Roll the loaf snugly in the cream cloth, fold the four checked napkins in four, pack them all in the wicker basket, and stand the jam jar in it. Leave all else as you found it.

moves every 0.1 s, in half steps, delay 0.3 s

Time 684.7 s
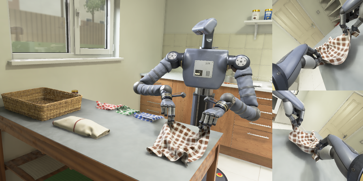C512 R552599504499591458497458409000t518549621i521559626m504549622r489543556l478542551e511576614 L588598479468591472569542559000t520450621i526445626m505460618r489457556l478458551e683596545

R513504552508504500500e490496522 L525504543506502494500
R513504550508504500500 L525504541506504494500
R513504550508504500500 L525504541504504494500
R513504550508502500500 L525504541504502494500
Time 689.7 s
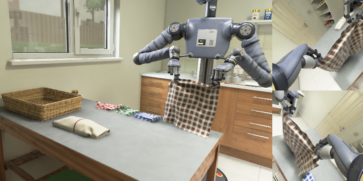C512 R564548548497598479487479403000t520549621i522559626m507549623r489543556l478542551e508523635 L610548516483598488579521557000t520449621i528445626m505461618r489457556l478458551e704544559

R498484500e500476504 L500484498e502476504
Re500490502 Le500490502
L500498500
hold
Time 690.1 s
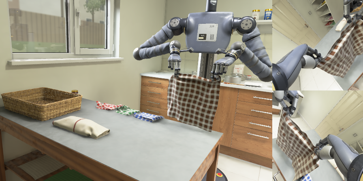C512 R564540548497598479487479403000t520549621i522559626m507549623r489543556l478542551e508515635 L610540516483598488579521557000t520449621i528445626m505461618r489457556l478458551e705535560

hold
hold
hold
hold
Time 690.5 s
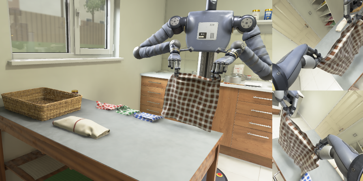C512 R564540548497598479487479403000t520549621i522559626m507549623r489543556l478542551e508513635 L610540516483598488579521557000t520449621i528445626m505461618r489457556l478458551e705534560

hold
hold
hold
hold
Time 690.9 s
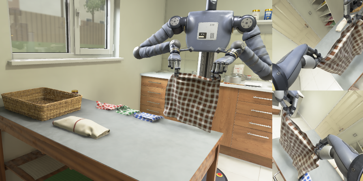C512 R564540548497598479487479403000t520549621i522559626m507549623r489543556l478542551e508513635 L610540516483598488579521557000t520449621i528445626m505461618r489457556l478458551e705534560

hold
hold
hold
hold
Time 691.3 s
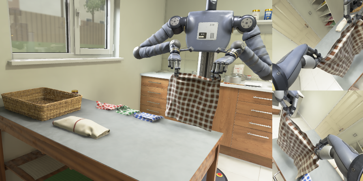C512 R564540548497598479487479403000t520549621i522559626m507549623r489543556l478542551e508513635 L610540516483598488579521557000t520449621i528445626m505461618r489457556l478458551e705534560

hold
hold
hold
hold
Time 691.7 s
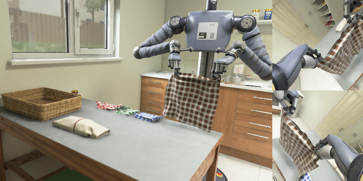C512 R564540548497598479487479403000t520549621i522559626m507549623r489543556l478542551e508513635 L610540516483598488579521557000t520449621i528445626m505461618r489457556l478458551e705534560

hold
hold
hold
hold
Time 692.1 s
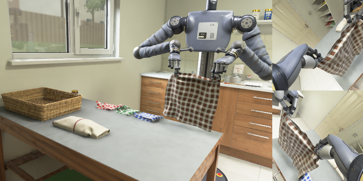C512 R564540548497598479487479403000t520549621i522559626m507549623r489543556l478542551e508513635 L610540516483598488579521557000t520449621i528445626m505461618r489457556l478458551e705534560

hold
hold
hold
hold
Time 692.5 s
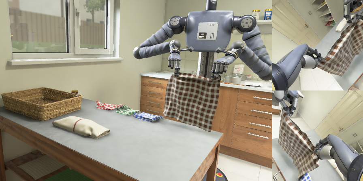C512 R564540548497598479487479403000t520549621i522559626m507549623r489543556l478542551e508513635 L610540516483598488579521557000t520449621i528445626m505461618r489457556l478458551e705534560

hold
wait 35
R504500496 L506496496
R508500494 L510490494
R514498492 L516482492
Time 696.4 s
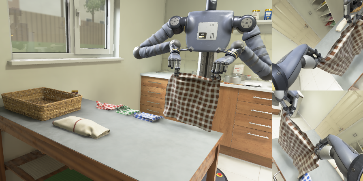C512 R564540548497598479487479403000t520549621i522559626m507549623r489543556l478542551e508513635 L610540516483598488579521557000t520449621i528445626m505461618r489457556l478458551e705534560

R518498492 L520478490
R520500490 L522478490
R518500490 L520478490498500498500
R514500492 L518482492
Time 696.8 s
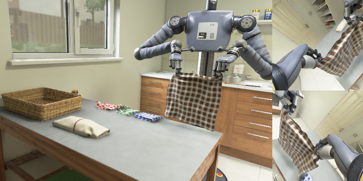C512 R566540547497598479487479403000t520549621i522559626m507549623r489543556l478542551e510515633 L613537515483598488579521557000t520449621i528445626m505461618r489457556l478458551e706533559

R510500494 L512486494
hold
hold
L502500500
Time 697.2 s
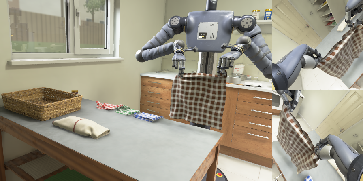C512 R570540545497598479487479403000t520549621i522559626m507549623r489543556l478542551e513519629 L617533513483598487579521557000t520449621i528444626m505461618r489457556l478458551e709531556

hold
hold
hold
B497500500
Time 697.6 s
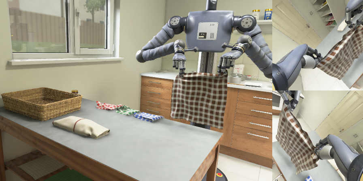C512 R570540545497598479487479403000t521549621i522559626m507549623r489543556l478542551e514519628 L617532512483598487579521557000t520449621i528444626m505461618r489457556l478458551e709530556

B487500500
B472500500
B458500500
R504494516500500502500 B449500500
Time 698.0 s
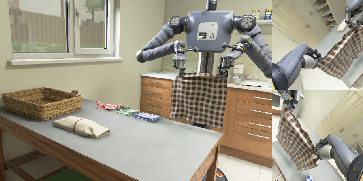C512 R570540545497598479487479403000t521549621i522559626m507549623r489543556l478542551e514519629 L617532513483598488580521557000t520449621i528444626m505461618r489457556l478458551e710530556

B447500500
L502498504 B453500500
B464500500
R494506488 B480500500
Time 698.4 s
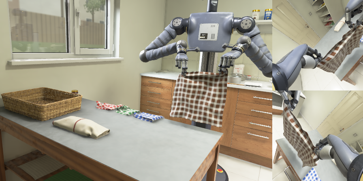C512 R578539563497598480487479403000t521549621i522559626m507549623r489543556l478542551e521519643 L625532530483598487580521557000t520449621i528444626m505461618r489457556l478458551e716530571

hold
hold
hold
hold
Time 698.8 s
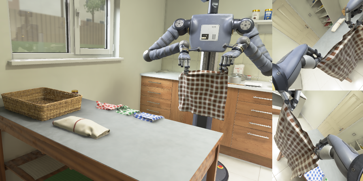C512 R584539576497598479487479403000t521549621i522559626m507549623r489543556l478542551e527519658 L631532543483598487579522557000t520449621i528444626m505461618r489457556l478458551e723530585

hold
R502498506
R500500500 L500500500
hold
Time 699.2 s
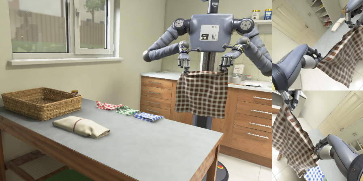C512 R583540574497598480487480403000t521549621i522559626m507549623r489543556l478542551e527519657 L630532541483598487579521557000t520449621i528444626m505461618r489457556l478458551e723530585

hold
hold
hold
hold
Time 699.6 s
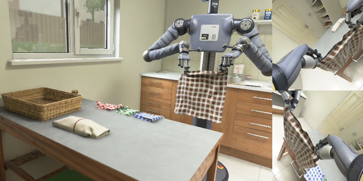C512 R584540574497598480487479403000t521549621i522559626m507549623r489543556l478542551e527520657 L630532542483598487579521557000t520449620i528444626m505461618r489457556l478458551e723530585

hold
hold
hold
hold
